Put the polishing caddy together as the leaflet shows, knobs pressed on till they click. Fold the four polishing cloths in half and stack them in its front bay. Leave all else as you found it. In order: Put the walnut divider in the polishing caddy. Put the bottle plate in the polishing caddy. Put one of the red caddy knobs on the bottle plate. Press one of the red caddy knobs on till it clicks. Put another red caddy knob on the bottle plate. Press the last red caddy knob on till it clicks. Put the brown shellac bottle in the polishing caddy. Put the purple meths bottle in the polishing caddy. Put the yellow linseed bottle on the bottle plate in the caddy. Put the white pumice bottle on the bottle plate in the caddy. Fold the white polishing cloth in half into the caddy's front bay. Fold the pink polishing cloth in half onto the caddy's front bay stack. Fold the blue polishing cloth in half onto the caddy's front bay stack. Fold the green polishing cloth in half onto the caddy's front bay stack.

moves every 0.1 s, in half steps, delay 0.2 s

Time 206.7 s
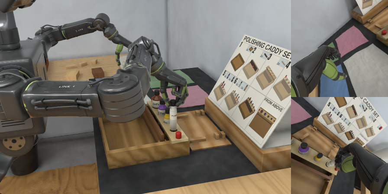C522 R518602488500600500597500525013t514531624i524561625m506559625r490543556l478542551e484561404 L474598604500600500402500480065t515493624i521413625m504413625r487413622l472410609e377567617

R499504498
R498504496
R498506496
R498508496
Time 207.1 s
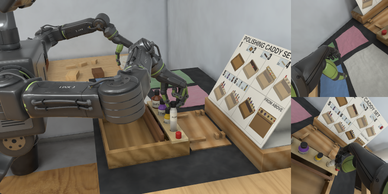C522 R518604488500600500597500525013t514531624i524561625m506559625r490543556l478542551e484562404 L474598604500600499402500480065t515493624i521413625m504413625r487413622l472410609e377567617

R497508499
R497508499
R499510498
R499510498
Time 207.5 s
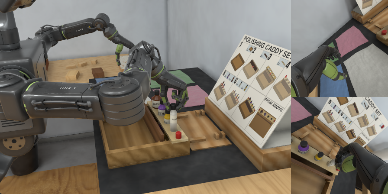C522 R518606488500600500597500525013t514531624i524561625m506559625r490543556l478542551e484563404 L474598604500600500402500480065t515493624i521413625m504413625r487413622l472410609e377567617

R498508496
R497508497
R499510498
R499510498
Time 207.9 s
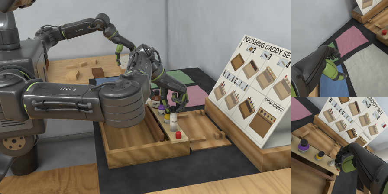C522 R518608488500600500597500525013t514531624i524561625m506559625r490543556l478542551e484565404 L474598604500600500402500480065t515493624i521413625m504413625r487413622l472410609e377567617

R499510498
R498510496
R498510496
R498510496
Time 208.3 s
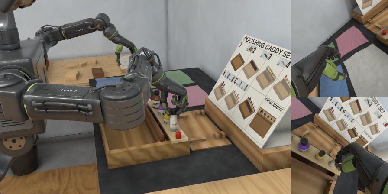C522 R518611488500600500597500525013t514531624i524561625m506559625r490543556l478542551e484566404 L474598604500600499402500480065t515493624i521413625m504413625r487413622l472410609e377567617

R499508498
R499508498
R497508499
R497510499
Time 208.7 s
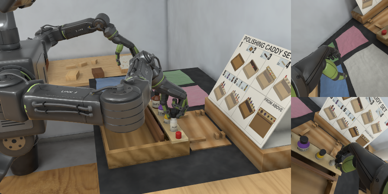C522 R518613488500600500597500525013t514531624i524561625m506559625r490543556l478542551e484567404 L474598604500600500402500480065t515493624i521413625m504413625r487413622l472410609e377567617

R499510498
R498508496
R498508496
R499506498
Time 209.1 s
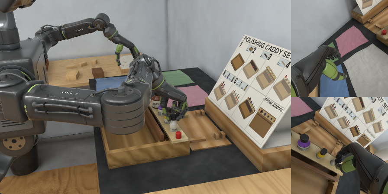C522 R518616488500600500597500525013t514531624i524561625m506559625r490543556l478542551e484569404 L474598604500600500402500480065t515493624i521413625m504413625r487413622l472410609e377567617

R499504498e501496502
R497504499
R498502496
R498502496
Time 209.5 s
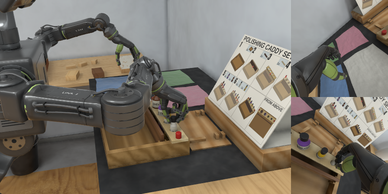C522 R518617488500600500597500525013t514531624i524561625m506559625r490543556l478542551e484569404 L474598604500600499402500480065t515493624i521413625m504413625r487413622l472410609e377567617

R499502498
R497502499i498489496m501493497
R497502499
hold
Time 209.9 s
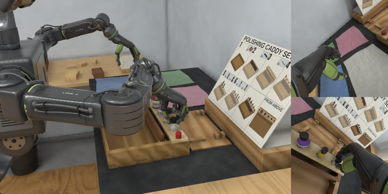C522 R518618488500600500597500525013t514531624i524560625m506559625r490543556l478542551e484569404 L474598604500600500402500480065t515493624i521413625m504413625r487413622l472410609e377567617

R498504496
R499498498
hold
R499498498
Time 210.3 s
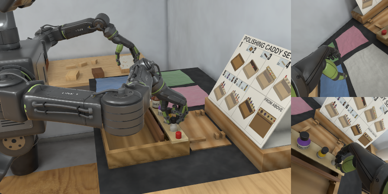C522 R518618488500600500597500525014t514531624i524560625m507560625r490543556l478542551e484569404 L474598604500600500402500480065t515493624i521413625m504413625r487413622l472410609e377567617

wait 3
Rt501509498i499495499m499496499
Rt500500499i500499500m500499500
Rt500498500i500502500m500502500
Rt500496500i500504500m501504500
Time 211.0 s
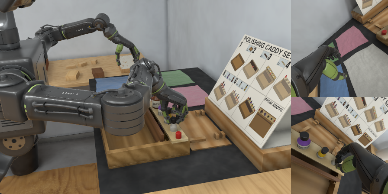C522 R518618488500600500597500525015t514531625i524561626m507560626r490543556l478542551e484569404 L474598604500600500402500480065t515493624i521413625m504413625r487413622l472410609e377567617

Rt500491500i500511500m500512500r500499502l500499501
Rt501490500i500511500m500513500r500497503l501497503
Rt501494500m499509500r500498506l501498505
Rm499503500r500499504l500499503
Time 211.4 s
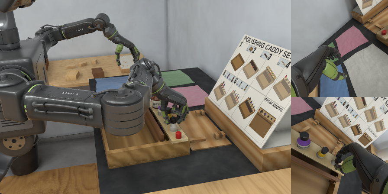C522 R518618488500600500597500525030t514524624i524568626m507568626r490542557l478541552e484569404 L474598604500600500402500480065t515493624i521413625m504413625r487413622l472410609e377567617

Rl500500502
Rr500500502l500500502
hold
Rr500500502
Rr500500502l501500502
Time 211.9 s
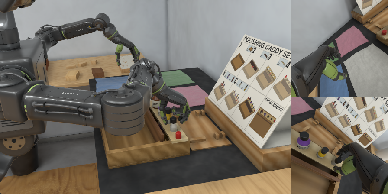C522 R518618488500600500597500525039t515520624i524574626m506574626r490540563l478539557e484569404 L474598604500600500402500480065t515493624i521413625m504413625r487413622l472410609e377567617

Rr500500502
Rr500500502
Rl500500501
hold
R498494496
R498488496
R497480499
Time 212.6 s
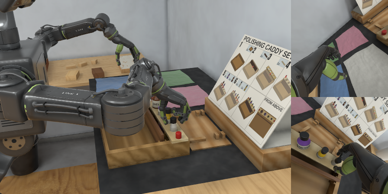C522 R518618488500600500597500525039t515520624i524574626m506574626r490540566l479539559e484569404 L474598604500600500402500480065t515493624i521413625m504413625r487413622l472410609e377567617

R497470499
R499460498
R499454498
R497452499
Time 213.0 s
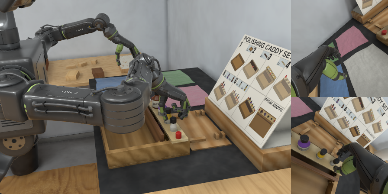C522 R518612488500600500597500525039t515520624i524574626m506574626r490540566l479539559e484567404 L474598604500600499402500480065t515493624i521413625m504413625r487413622l472410609e377567617

R497456497
R498462496
R499468498
R499476498
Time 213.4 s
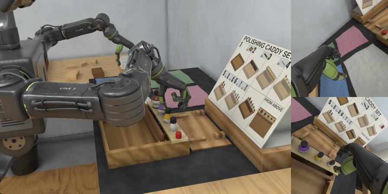C522 R518603488500600500597500525039t515520624i524574626m506574626r490540566l479539559e484563404 L474598604500600499402500480065t515493624i521413625m504413625r487413622l472410609e377567617

R499482498
R499488498
hold
hold
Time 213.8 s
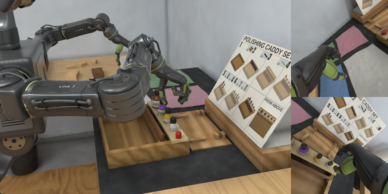C522 R518600488500600500597500525039t515520624i524574626m506574626r490540566l479539559e484561405 L474598604500600500402500480065t515493624i521413625m504413625r487413622l472410609e377567617

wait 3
R496498495
hold
R498498496
hold
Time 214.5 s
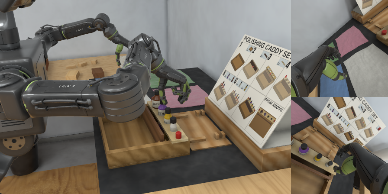C522 R518600487500600500597500525039t515520624i524574626m506574626r490540566l479539559e484561404 L474598604500600500402500480065t515493624i521413625m504413625r487413622l472410609e377567617

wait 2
Lt500502501i500497501r500501500
Lt500508501i501491501m501494501r501516496l501508501
Lt500514500i502486500m502487501r502539479l505533497
Lt500515498i502486498m502484500r502542459l507549475
Lt500511498m502487499r502528455l505539454
Lm501493499r500508470l502516459
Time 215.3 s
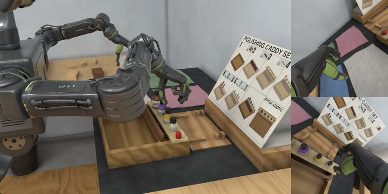C522 R518600488500600500597500525039t515520624i524574626m506574626r490540566l479539559e484561404 L474598604500600500402500480088t515504625i523400626m505403626r489443608l476435609e377567617

Lr501501489l499499478
Ll500498492
Lr501500498l500499497
L500498496r500500496l501500498
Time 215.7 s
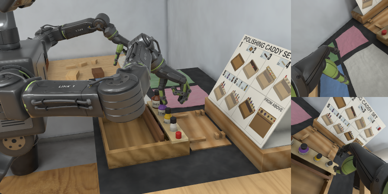C522 R518600488500600500597500525039t515520624i524574626m506574626r490540566l479539559e484561404 L474598604500600500402500480096t515512623i523395624m506394625r490460570l478461563e377567617

B499502500
L501498493 B499503500
R497498499 L502496490 B498504500
L504496489 B498505500
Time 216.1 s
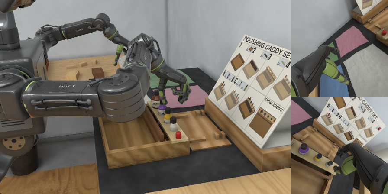C522 R518600488500600500597500525039t515520624i524574626m506574626r490540566l479539559e483561405 L474598604500600500402500480096t515512623i523395624m506394625r490460567l479461560e377567617

L505496487 B498506500
L506498484 B497507500
L510498483 B496508500
L509498481 B496510499
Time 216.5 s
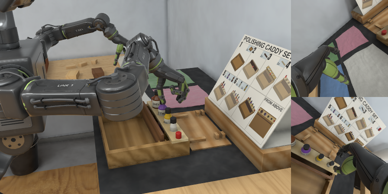C522 R516600490500600500597500525039t515520624i524574626m506574626r490540566l479539559e482561407 L474598604500600500402500480096t515512623i523395624m506394625r490460567l479461560e378567620

L509496481 B496511499
L511498480 B496511500
L513498479 B495511500
L513498475 B495512500
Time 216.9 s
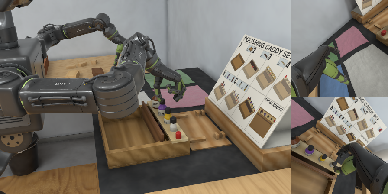C522 R514600493500600500597500525039t515520624i524574626m506574626r490540566l479539559e479561411 L474598604500600499402500480096t515512623i523395624m506394625r490460567l479461560e379567624

L514496472 B495513499
L514496472 B495514500
L515498474 B494515500
L515498474 B494515500
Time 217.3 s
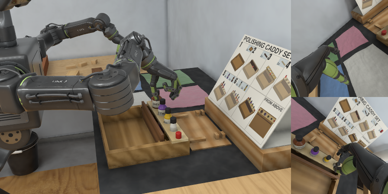C522 R510600498500600500597500525039t515520624i524574626m506574626r490540566l479539559e476561416 L474598603500600500402500480096t515512623i523395624m506394625r490460567l479461560e381567629

L514498472 B494515499
L517498469 B494516499
L517498469 B493516500
L518498471 B493516500
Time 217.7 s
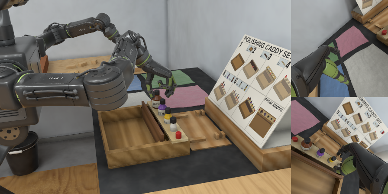C522 R506600504500600500597500525039t515520624i524574626m506574626r490540566l479539559e472561422 L474598604500600499402500480096t515512623i523395624m506394625r490460567l479461560e384567634

L516496471 B494516500
L518496471 B494516499
L518498471 B494516499
L517498469 B493515499
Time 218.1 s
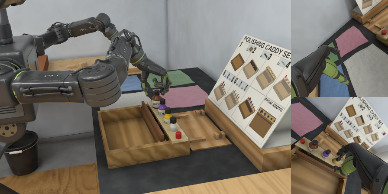C522 R502600510500600500597500524039t515520624i524574626m506574626r490540566l479539559e467561428 L474598604500600499402500480096t515512623i523395624m506394625r490460567l479461560e386567639

L516496471 B494515500
L514496472 B494515500
L514498472500498500500 B494515500
L515498474e527492491 B494514500
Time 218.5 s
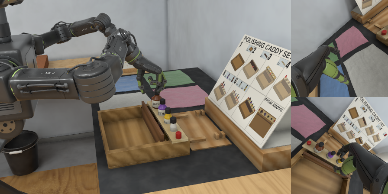C522 R498600516500600500597500524039t515520624i524574626m506574626r490540566l479539559e463561434 L474598604500600499402500480096t515512623i523395624m506394625r490460567l479461560e389567643

L513496475 B495513500
L513496475 B495512499
L514498477 B495512499
L510498478 B496511500
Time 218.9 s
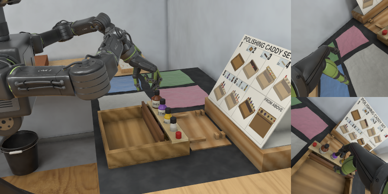C522 R495600521500600500597500524039t515520624i524574626m506574626r490540566l479539559e460561439 L474598604500600499402500479096t515512623i523395624m506394625r490460567l479461560e391566647

L509498481 B496510500
L510498483 B496509500
L508498483 B496509500
L506496484 B497508500
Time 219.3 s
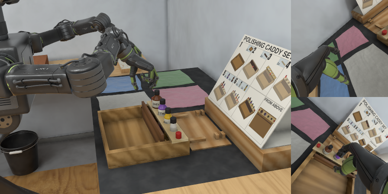C522 R492600525500600500597500524039t515520624i524574626m506574626r490540566l479539559e457561443 L474598604500600499402499480096t515512623i523395624m506394625r490460567l479461560e393566649

L506496489 B498506500
L504498489 B498505500
L502498490 B498504500
L501498493
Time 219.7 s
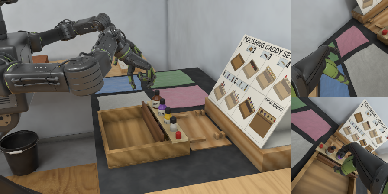C522 R490600528500600500597500524039t515520624i524574626m506574626r490540566l479539559e455561445 L474598605500600499402500480096t515512623i523395624m506394625r490460567l479461560e393566650

L500496496 B500501500
hold
L498498496
hold
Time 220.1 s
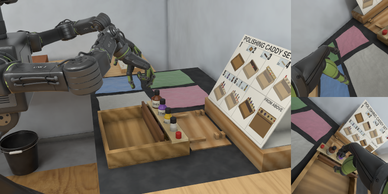C522 R489600528500600500597500524039t515520624i524574626m506574626r490540566l479539559e455561446 L474598604500600499402500480096t515512623i523395624m506394625r490460567l479461560e394566650

hold
R495500504t500498500i500502500m500502500 L496500500t500498501i500503501m500502500
R491502510 L492504501500502500500t500488501i500516501m500512500
R489506520500498500500t500499500 L489510505499504498500t500489501m500512500
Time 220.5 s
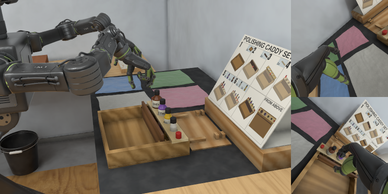C522 R490600529500600500597500524039t515520624i524574626m506574626r490540566l479539559e455561446 L474598604500600499402500480096t515512623i523395624m506394625r490460567l479461560e394566651

R484508529502496499500 L483516507499506498500t500487500i500512500m500512500
R479512537502496499500 L478520509499506498500t500488500i500511500m500512500
R476516545502496499500 L477524512497506499500t500487500i500512500m500512500
R473518553502496499500 L473530514497508497500t500486500i500511500m500512500
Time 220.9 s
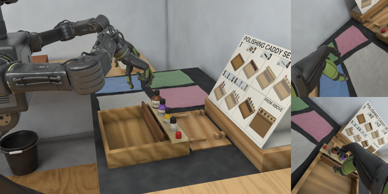C522 R487602534500600501597500526042t515518624i524576626m506576626r490540566l479539559e457562451 L471601606501600499401500483073t515498624i523412625m506408625r490460567l479461560e389568653

R471520558504494498500 L471536514497510497500i500505500m500510500
R468522562504494498500e509506553 L473538514499508498500t500497500i500503500m500505500
R468524564502494499500 L479540511499506498500t500498500m500503500
R468526562502494499500 L483542507499506498500t500495499i500504499m500503499r500500499l500500499
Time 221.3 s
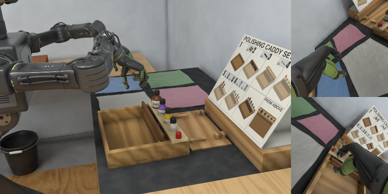C522 R481606546501600503596498529042t515518624i524576626m506576626r490540566l479539559e459564461 L466608609502600497401502489045t515483624i523424625m506423625r490460567l479461560e380571656

R469530559504494498500 L486546504t500498500i501500500m500501500
R475542548 L490552502500502500500t500491499i500504500m500505499r500500498l500500499
R481554536502498499500 L494556501500502500500t500502500i500498500m500500501r500499500l500500501
R487562521 L497554499r500500501l500500501
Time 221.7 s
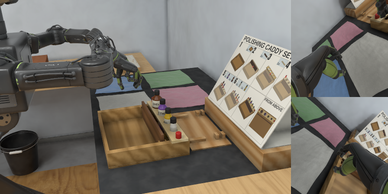C522 R475613559501600504594497533042t515518624i524576626m506576626r490540566l479539559e460568473 L463618611503600496400503492040t515480624i524426625m506425625r490460566l479461559e375574657

R494564507502498499500e498534510 L499548498r500500501
R497560499e497530503 L498542496m500499500
R499554498e496530502 L498534496
R499548498e496530502 L498530496
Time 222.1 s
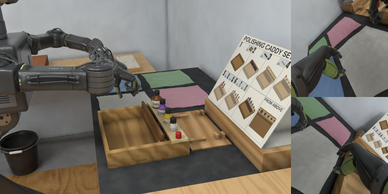C522 R473626564501600505594497535042t515518624i524576626m506576626r490540566l479539559e459576475 L463630611503600496400502493042t515482624i523424625m506425626r490460566l478461560e375577657

R499540498e497522503 L497528499
R497532497 L497520499
R498524496 L497514499
R498518496 L499510498
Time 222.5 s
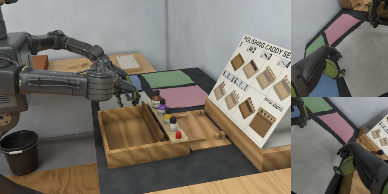C522 R473637564501600505594497535042t515518624i524576626m506576626r490540566l479539559e459581476 L463637611503600496400502493042t515482624i524424625m506425626r490460566l478461560e375579656

R499510498 L499506498
L499502498
R499500498
hold
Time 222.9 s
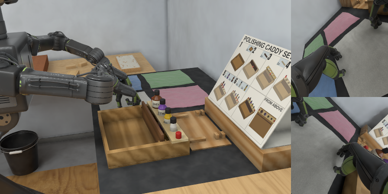C522 R473640564501600505594497535042t515518624i524576626m506576626r490540566l479539559e458583476 L463640611503600496400502493042t515482624i524424625m506425626r490460566l478461560e375580656

hold
hold
hold
L498496496
L498496494
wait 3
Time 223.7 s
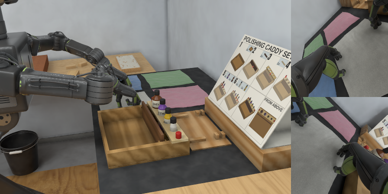C522 R473640564501600505594497535042t515518624i524576626m506576626r490540566l479539559e458583476 L462639611503600496400502493042t515482624i524424625m506425626r490460566l478461560e375580656

R497502499 L499500498
R495508498 L500506500
R495510498 L500508500
R497508497 L499506498
R497506499 L498504496
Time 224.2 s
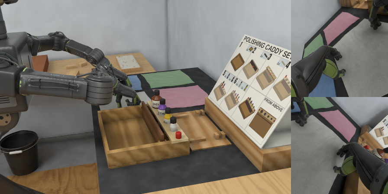C522 R472642564501600505594497535042t515518624i524576626m506576626r490540566l479539559e458584476 L463641611503600496400502493042t515482624i524424625m506425626r490460566l478461560e375581656

R499508498 L499504498
R499506498 L499506498
R498506496 L499508498t500500501
Rt501499500
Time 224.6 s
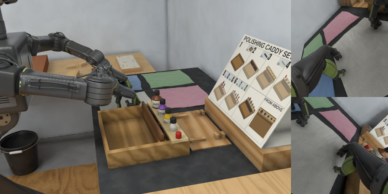C522 R472642564501600505594497535042t514519624i524576626m506576626r490540566l479539559e458584476 L463641611503600496400503493042t515482624i524424625m506425625r490460566l478461560e376581656

L499506498m500499500
hold
Rt502499501 L497506499
Rm500499500 L497504499t501499500
